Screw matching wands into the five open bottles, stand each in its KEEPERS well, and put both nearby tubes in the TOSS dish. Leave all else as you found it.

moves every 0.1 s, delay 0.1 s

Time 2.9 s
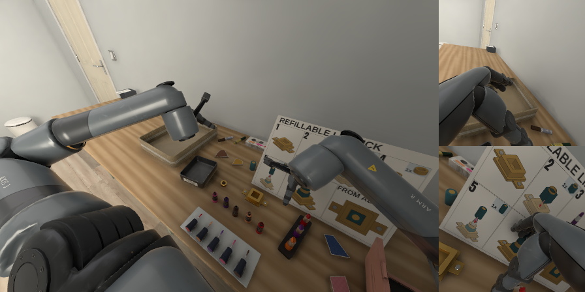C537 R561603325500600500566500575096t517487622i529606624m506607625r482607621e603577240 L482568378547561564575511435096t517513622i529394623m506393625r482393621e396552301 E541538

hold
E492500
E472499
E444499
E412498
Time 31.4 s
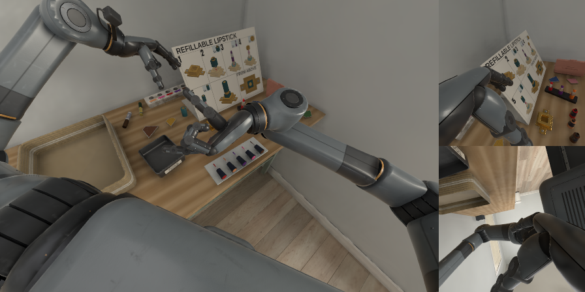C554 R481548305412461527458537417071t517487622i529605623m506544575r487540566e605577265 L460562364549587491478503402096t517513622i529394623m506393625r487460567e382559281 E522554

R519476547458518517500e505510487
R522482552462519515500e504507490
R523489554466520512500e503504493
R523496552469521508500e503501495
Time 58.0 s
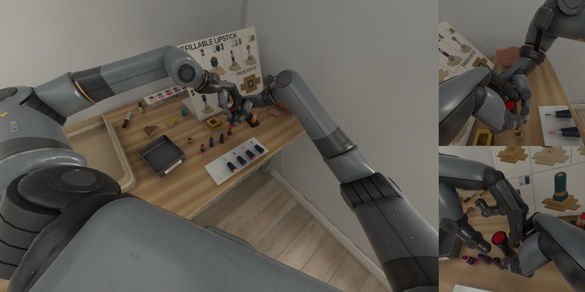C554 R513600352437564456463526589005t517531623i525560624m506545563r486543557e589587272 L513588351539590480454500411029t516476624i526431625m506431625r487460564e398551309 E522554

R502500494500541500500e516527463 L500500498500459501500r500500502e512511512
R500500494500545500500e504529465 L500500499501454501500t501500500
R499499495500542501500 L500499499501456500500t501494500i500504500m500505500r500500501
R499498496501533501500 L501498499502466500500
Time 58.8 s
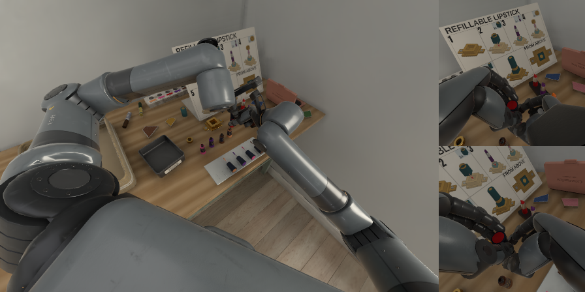C554 R513600351424563517541525588005t517531623i525560624m506545563r486543557e589603255 L513588351540590517535502406017t517470624i525437625m506437625r487460566e414559321 E522554

R500500501499496500500 L501500500500504501500t501489496i500503498m500504497r500499498
R500500502499488500500 L500500501499511501500t502482494i500506497m500507496r500500497
R500502503500478499500 L499501501499522500500t501484495m500508497
R500502504500467499500 L499501501499533499500t501484495i499508498m500509497r500500497
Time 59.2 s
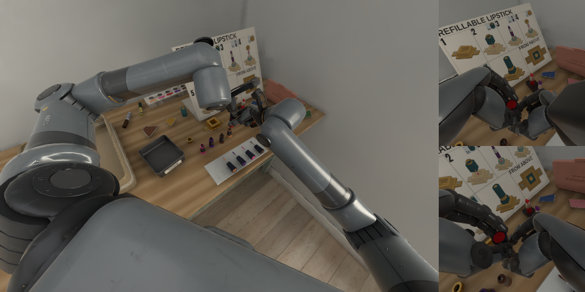C554 R513600352423564503525526594005t517531623i525560624m506545563r486543557e592599257 L513589351541591509518502402014t517467623i525437624m506437624r487460564e408557318 E522554

R500501505500460500500 L499500501499540499500t501484495r500500497e468491473
R500500506500458501500 L500498502500542499500m500510496
R499500506500459501500 L500498503500541498500r500500497
R498499505500462500500 L500498504500538498500t503484495
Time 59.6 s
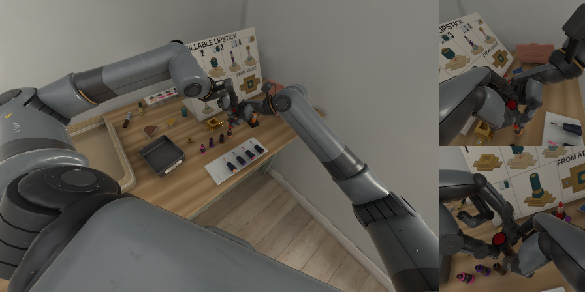C554 R513601352435563458467526591005t517530623i525560624m506545563r486543557e591586271 L513589351539591482459500409014t516467623i525438624m506437624r487460561e399555310 E522554

R497499503500468500500 L500498503500532498500
R498499501500478500500 L501498501500522498500r500499498
R500500500500490500500t500508498i499494498 L501499500500512499500
R502500499500502500500t500499500i500501500
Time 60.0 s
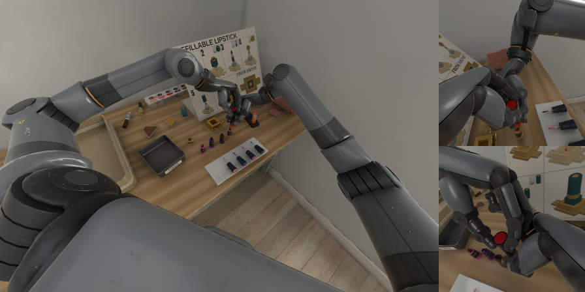C554 R512601352452563439438525574000t519534623i524556623m506545563r486543557e583579280 L513589352533590470430502429014t517468623i525438624m506437624r487459558e401561311 E522554

R502500499500507499500t499496501i500504501 L500500498499502500500t502483494r500499498
R502500500500505499500t499495501i500504501 L500500498
Rt499496500i500503500
Rt500497500i500503500
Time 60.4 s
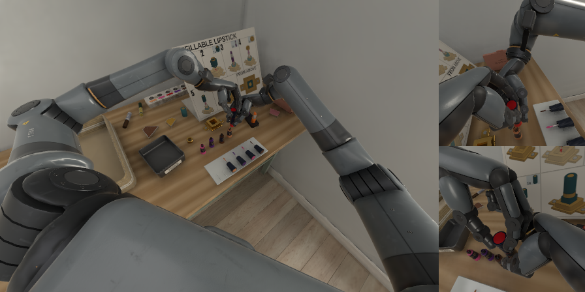C554 R513601352449564442443526578008t518528624i525561624m506545563r486543557e584580279 L513588351532589469428501430013t517468623i525438624m506437624r487458556e401562311 E522554

Rt500494500i501507500m500499504r500499503
R500500499m500499507r500499505
Rt499497500i500505501m500498507r500499505
Rm500500506r500499506
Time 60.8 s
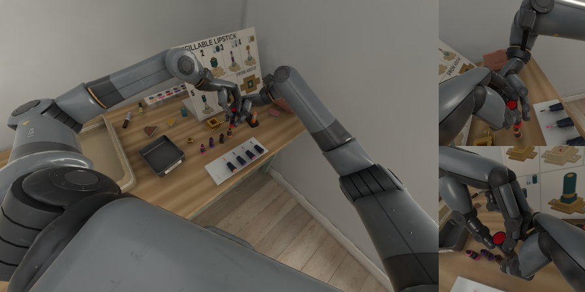C554 R513601352449563442443526578016t518523624i525568625m506543569r487542561e584580279 L513589351532589469429501430013t517467623i525438624m506437624r487458556e401562311 E522554

R502498502i500501500m500500505r500499505
R504497504i500501500r500499504 L499499499
R507495504503498500500 L499498499
R510494503506496500500t500502500i500499500 L498497498
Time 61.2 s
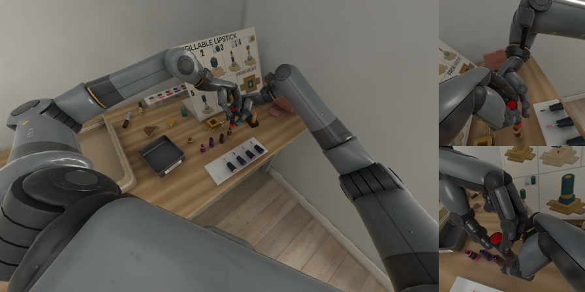C554 R514600354450564443442525578016t517523623i526569625m506543574r487540566e584579279 L512588351532589469429501430013t517467623i525438624m506437624r487458556e401561311 E522554

R512495497510493500500t500504499i500496499 L493495499
R513496489514489500500t500501500i500499500 L486493502501499500500
R512499480518486499500t500503500i500497500 L474490506502498500500
R510501473522484499500t500505499i499494499m500500498r500500498 L463488509502497500500
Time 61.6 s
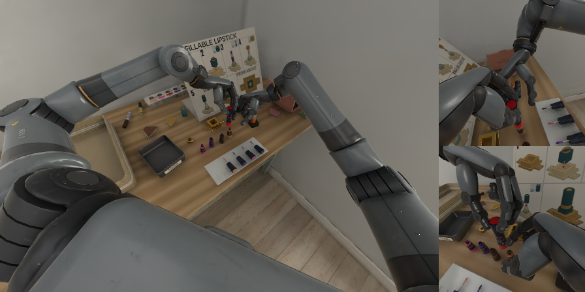C554 R520599349458576450431509572013t517526623i525567625m506543574r487540566e589581275 L506585352533590471430502429013t517467623i525438624m506437624r487458556e397558306 E522554

R508502471522484500500t500499500i500501500m500501501r500500501 L456487512502495501500e479489474
R507502473521484500500i500502500r500500501 L453487516503493501500e484513475
R505503474521484500500 L449489519503490500500e486521474
R501504474521483500500 L444491522503485500500e484509470
